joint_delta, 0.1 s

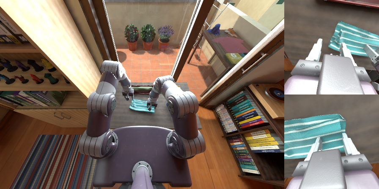R joints -14 51 48 68 5 14 19, 420 -92 18, -1 2 -100, -17 -99 -2, 62. L joints -9 59 6 95 0 20 4, 478 123 105, 0 0 -100, -8 -100 0, 55. Torso joints 833. Base. Head 0 57. Camera 13 0 895, 54 0 -84, 0 -100 0

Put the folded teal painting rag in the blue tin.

R494510495495482502523500 B500500500 E499500
